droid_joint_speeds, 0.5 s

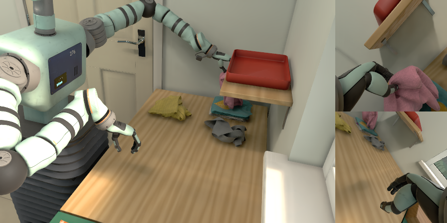R joints 58 63 -59 144 69 -99 101, 381 -127 152, 0 0 -100, 94 35 0, 30, tips 13 18 104, 18 61 105, 3 61 105. L joints 96 88 -114 85 33 -8 85, 628 475 206, 39 0 -92, -92 0 -39, 4, tips 14 -33 103, 18 -50 105, 3 -50 105. Torso joints 228. Base. Camera 707 -765 723, -25 82 -52, 95 30 2

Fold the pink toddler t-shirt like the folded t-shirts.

[0.01, 0.00, 0.00, 0.00, 0.01, 0.00, 0.00, 0.63, 0.000, 0.000, 0.000, 0.000, 0.000, 0.000, 0.000, 0.000, 0.000, 1.02, 0.02, -1.06, 0.21, 0.98, 0.02, -0.74, 1.00, 0.000, 0.000, 0.000, 0.000, 0.000, 0.000, 0.000, 0.000, 0.000, -0.001, 0.000, 0.000, 0.000]
